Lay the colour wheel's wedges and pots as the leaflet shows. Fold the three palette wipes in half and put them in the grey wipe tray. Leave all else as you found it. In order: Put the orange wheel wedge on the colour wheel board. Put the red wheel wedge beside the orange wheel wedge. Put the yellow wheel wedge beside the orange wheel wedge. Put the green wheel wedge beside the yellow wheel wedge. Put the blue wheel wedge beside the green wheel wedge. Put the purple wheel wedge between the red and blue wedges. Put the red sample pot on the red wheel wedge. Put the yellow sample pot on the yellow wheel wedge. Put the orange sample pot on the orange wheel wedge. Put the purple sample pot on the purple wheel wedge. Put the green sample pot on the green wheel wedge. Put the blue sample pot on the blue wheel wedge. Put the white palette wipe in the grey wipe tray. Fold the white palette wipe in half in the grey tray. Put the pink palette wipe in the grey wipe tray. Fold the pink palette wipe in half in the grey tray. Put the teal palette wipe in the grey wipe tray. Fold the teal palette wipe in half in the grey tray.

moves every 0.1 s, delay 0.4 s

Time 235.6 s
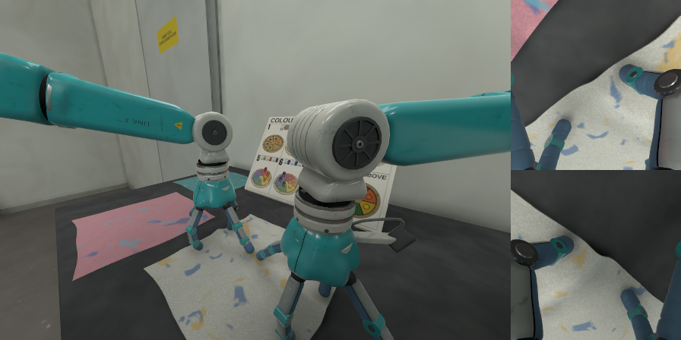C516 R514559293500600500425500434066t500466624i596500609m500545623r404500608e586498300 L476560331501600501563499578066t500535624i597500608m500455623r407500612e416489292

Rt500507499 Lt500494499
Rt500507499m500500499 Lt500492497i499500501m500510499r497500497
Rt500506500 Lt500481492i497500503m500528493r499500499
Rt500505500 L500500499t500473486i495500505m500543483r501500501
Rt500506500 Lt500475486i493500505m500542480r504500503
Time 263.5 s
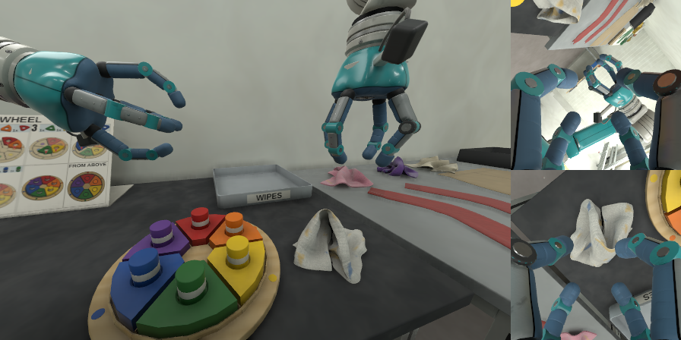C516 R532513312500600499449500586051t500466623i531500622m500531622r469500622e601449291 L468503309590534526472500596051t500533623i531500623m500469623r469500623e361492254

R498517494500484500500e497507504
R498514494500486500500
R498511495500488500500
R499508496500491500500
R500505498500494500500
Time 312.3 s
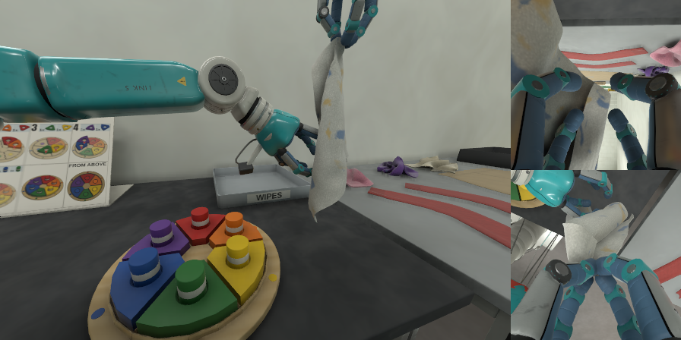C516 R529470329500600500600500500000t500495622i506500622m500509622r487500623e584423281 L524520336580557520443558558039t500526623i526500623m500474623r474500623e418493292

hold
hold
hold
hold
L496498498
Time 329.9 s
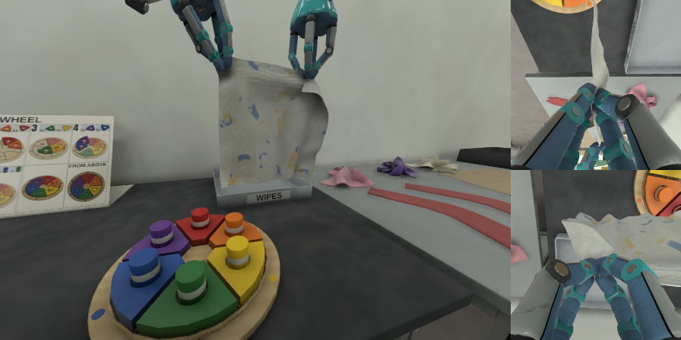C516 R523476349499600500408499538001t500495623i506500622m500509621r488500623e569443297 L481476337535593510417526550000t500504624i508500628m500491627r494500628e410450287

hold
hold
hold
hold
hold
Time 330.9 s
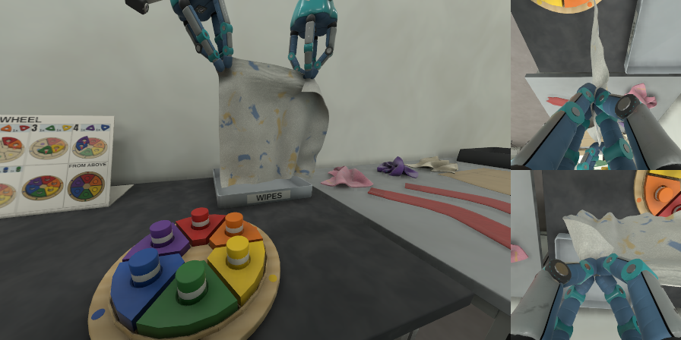C516 R523476349499600500408499538001t500495623i506500622m500509621r488500623e569443297 L481476337535593510417526550000t500504624i508500628m500491627r494500628e410450287

hold
hold
R500499500501499499500 L498499500
R498500501502497499500 L498499502501500501500
R495500503502495499500 L497500504
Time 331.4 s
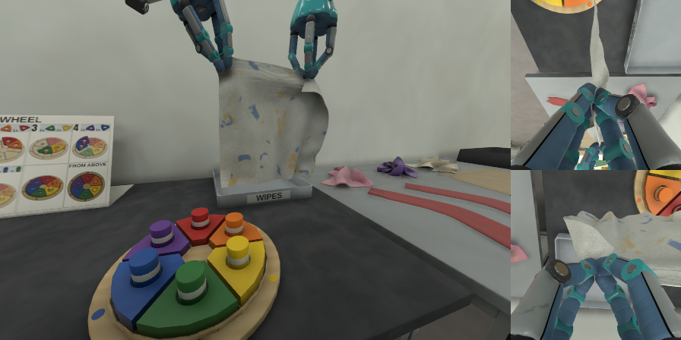C516 R523476349499600500408499538001t500495623i506500622m500509621r488500623e569443297 L481476337535593510417526550000t500504624i508500628m500491627r494500628e410450287

R495500504503493499500 L498500505501500502500
R495500506504490499500 L497501508501500503500
R497500508505487499500 L497501509502500503500
R497501510505486498500 L497501510502500503500
R496501510505486498500 L497501510502499504500
R496501510505486499500 L497501510502499504500
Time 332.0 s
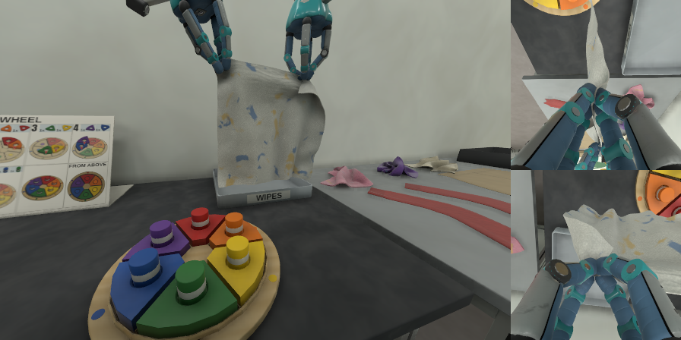C516 R521477351500600502405499531001t500495623i506500622m500509621r488500623e567443297 L480477339533594511417524550000t500504624i508500628m500491626r494500628e411450287

R497501509505486499500e497499499 L498500510503500504500
R497501509505486499500 L497501510503500504500
R496500509505485498500 L496501510502500504500
R496500510505485498500 L497501510502499504500
R496501510506486499500 L498501510502499504500
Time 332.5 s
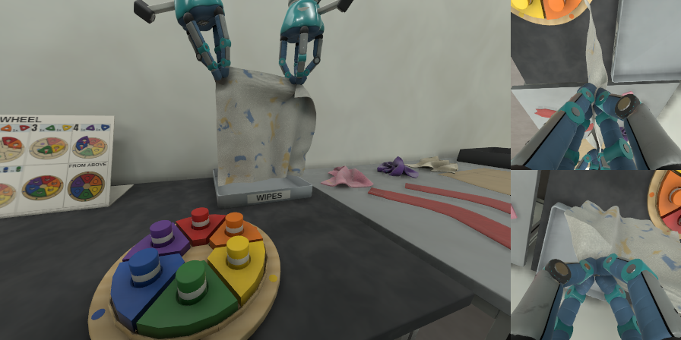C516 R519478356501599511400500506001t500494623i506500622m500509621r489500623e564444297 L478478344527595514415517549000t500504624i508500628m500491626r494500628e415449287

R497501509506486499500 L497501510502500504500
R497500509505486499500 L497501510503500504500
R496500510505486499500 L497501510503500504500
R496501510505486499500 L497501511502499504500
R497501509505486499500 L498501510502499504500
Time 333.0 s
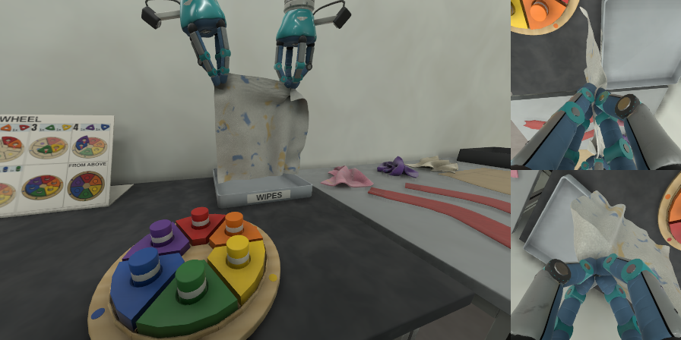C516 R517479362499598521402503479001t500494623i506500622m500509621r489500623e563445298 L476480351519596518413508549000t500504624i508500628m500491626r494500628e421448288

R497500509505486499500 L497501509502500503500
R497500508505488499500 L497500508502500503500
R498500506503491499500 L498500507
R499499504502494499500 L500500504501500502500
R499499502502496499500 L499499502501500502500
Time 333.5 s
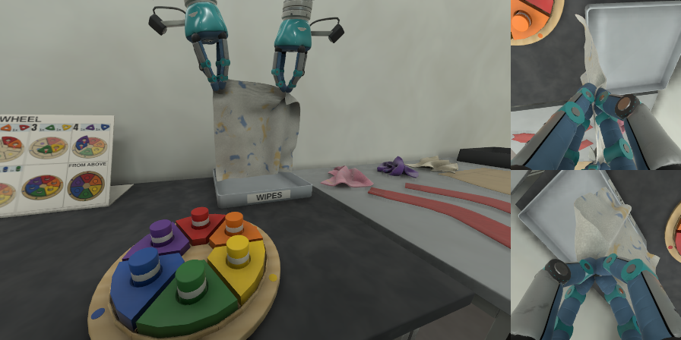C516 R515480368494596529411508455001t500494623i506500622m500509621r489500623e562447298 L474481357512597521413500549000t500504624i508500628m500491626r494500628e427449289

R499499500501497500500
hold
R501498499 L501499499
hold
hold
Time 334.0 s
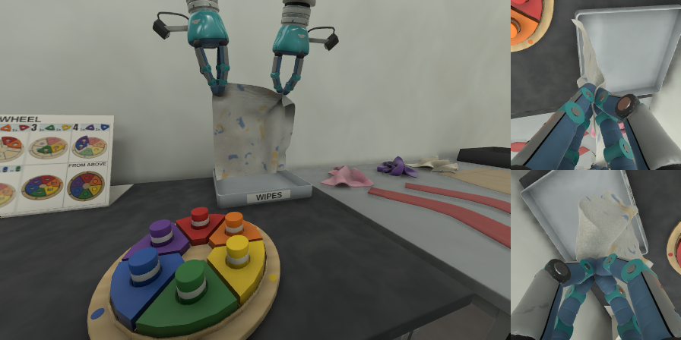C516 R513481372491594533419512442001t500494623i506500622m500509621r489500623e562448299 L473482360508597523413495549000t500504624i508500628m500491626r494500628e431449289

hold
hold
hold
hold
hold
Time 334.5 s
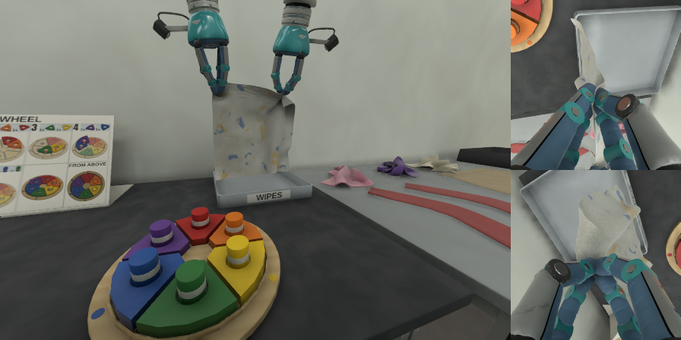C516 R513481372490594533420512441001t500494623i506500622m500509621r489500623e562449299 L473482360508597523413495549000t500504624i508500628m500491626r494500628e431449289

hold
B506500500
B519500500
B534500500
B546500500
B553500499
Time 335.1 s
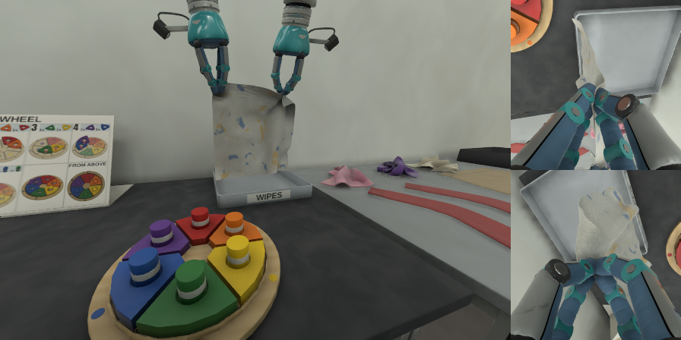C516 R513481372490594533420512441001t500494623i506500622m500509621r489500623e562449299 L473482360508597523413495549000t500504624i508500628m500491626r494500628e431449289

B556500499
B555500499
B548500500
B535500500
B520500500
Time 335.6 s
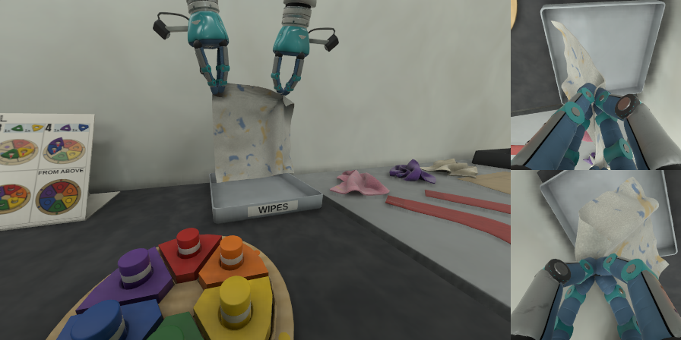C516 R513481372490594533420512441001t500494623i506500622m500509621r489500623e562449296 L473482360508597523413495549000t500504624i508500628m500491626r494500628e431449286

hold
hold
hold
hold
hold
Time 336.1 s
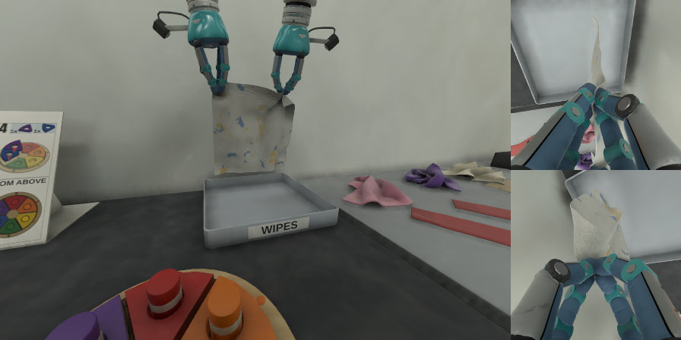C516 R513481372490594533420512441001t500494623i506500622m500509621r489500623e563448298 L473482360508597523413495549000t500504624i508500628m500491626r494500628e431449288

hold
hold
hold
hold
hold
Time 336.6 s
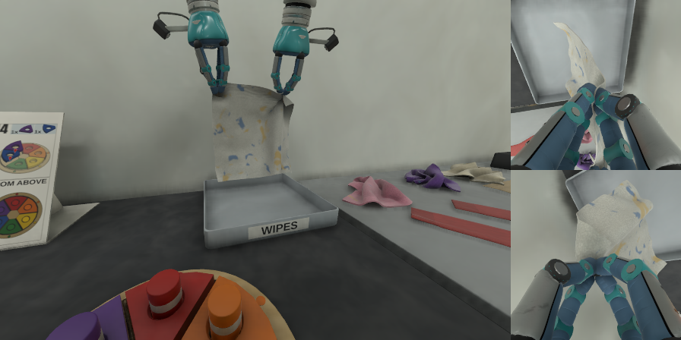C516 R513481372490594533420512441001t500494623i506500622m500509621r489500623e562449299 L473482360508597523413495549000t500504624i508500628m500491626r494500628e431449289

hold
hold
hold
hold
hold
